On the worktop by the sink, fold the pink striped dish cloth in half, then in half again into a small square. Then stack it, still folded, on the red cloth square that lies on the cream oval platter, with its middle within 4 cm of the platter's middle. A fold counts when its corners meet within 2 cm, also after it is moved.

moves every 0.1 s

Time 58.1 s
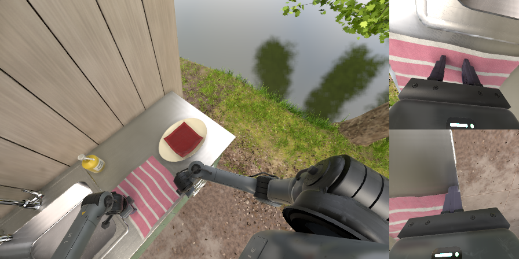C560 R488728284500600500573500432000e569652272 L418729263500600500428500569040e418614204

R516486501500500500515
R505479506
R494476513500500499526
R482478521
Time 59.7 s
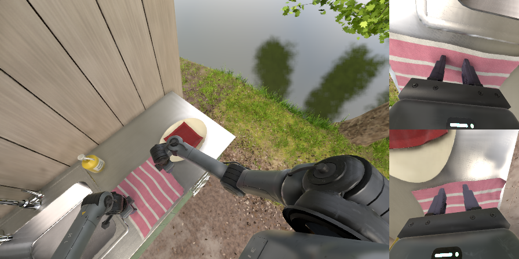C560 R463714311500600500572500431041e539647281 L418729263500600500428500569040e418614204

hold
hold
R504501487500500500460
R507503473
R511507463500499500500
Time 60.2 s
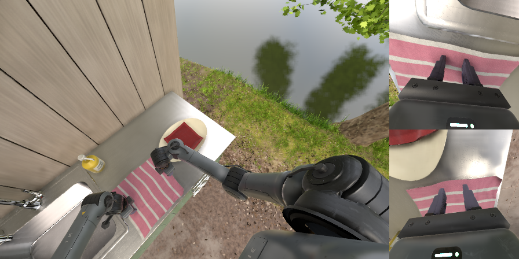C560 R464714305500600500572500431041e541648277 L418729263500600500428500569040e418614204

R514510461
R516513463500499500500
R516514468
R516515474
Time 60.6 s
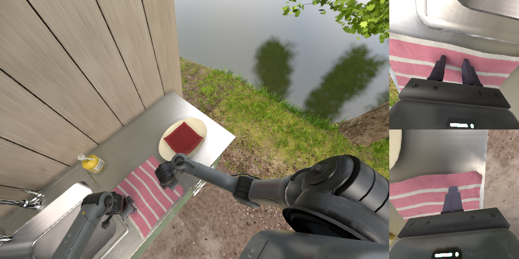C560 R471720289500600501573500432000e551652271 L418729263500600500428500569040e418614204

R514517478
R512517487
R511515494
R512511498
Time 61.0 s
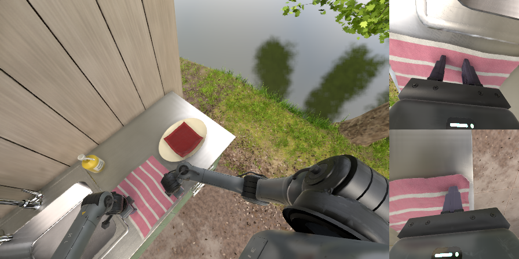C560 R476727283500600500573500432000e558652273 L418729263500600500428500569040e418614204

R514506500
R516502501
R517501500
R517501499
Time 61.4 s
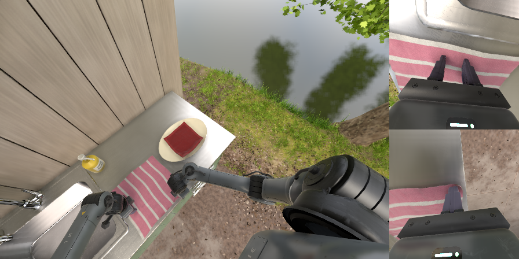C560 R483728282500600500573500432000e564652273 L418729263500600500428500569040e418614204

R517500500
R517500500
R517500500500500500506
R517496500
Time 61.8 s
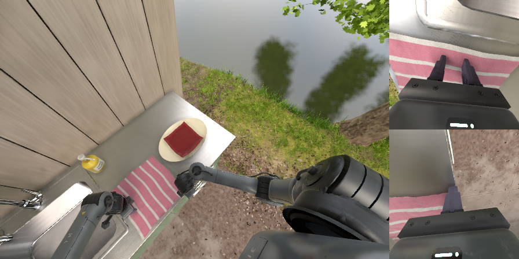C560 R490728283500600500573500432000e571652272 L418729263500600500428500569040e418614204

R516491499500500499509
R511485500
R505480504500500500512
R495477514
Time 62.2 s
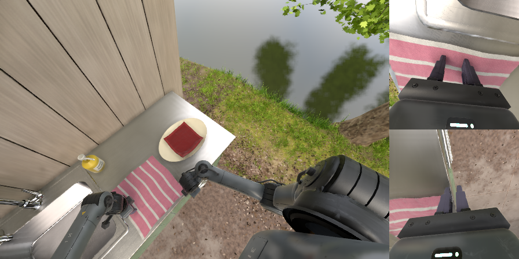C560 R495722283500600500573500432020e574653263 L418729263500600500428500569040e418614204

R484477523500500500511
R475483527
R471490529500500499503
R467495530
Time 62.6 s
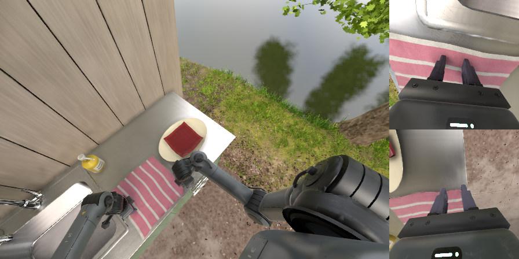C560 R486714295500600500573500432034e557653259 L418729263500600500428500569040e418614204

R463498529500500500504
R463499528500501500500
R463499525
R469500520501501500500
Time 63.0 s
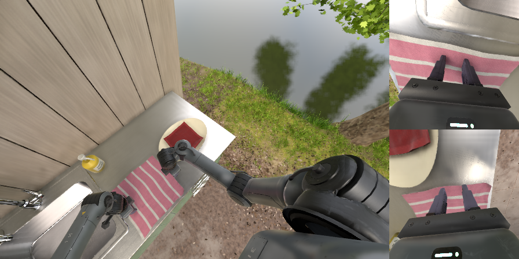C560 R469714307501600499573499431038e543649274 L418729263500600500428500569040e418614204

R477500514
R488500506
R496500502500500501503
hold
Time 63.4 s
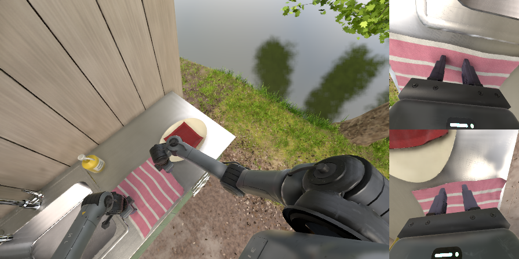C560 R463714311500600500572500431038e539647281 L418729263500600500428500569040e418614204

hold
R501500499
R501500499500500500503
hold
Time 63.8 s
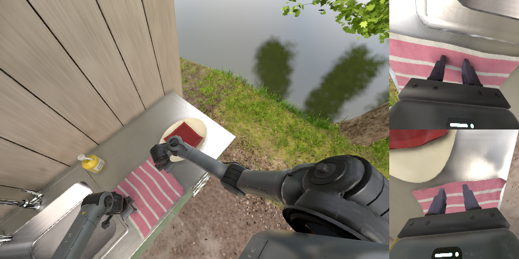C560 R463714311500600500572500431041e539647280 L418729263500600500428500569040e418614204

hold
R494504493
R487509486
R484514483
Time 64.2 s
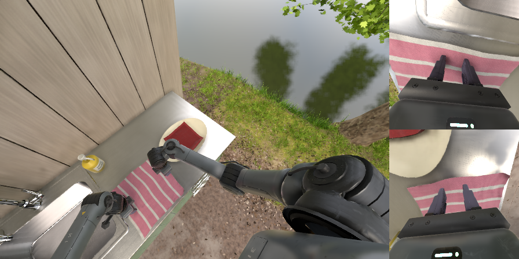C560 R459717307500600500572500431041e538646281 L418729263500600500428500569040e418614204

R485517484
R489518487499500500500
R492517492
R496515495
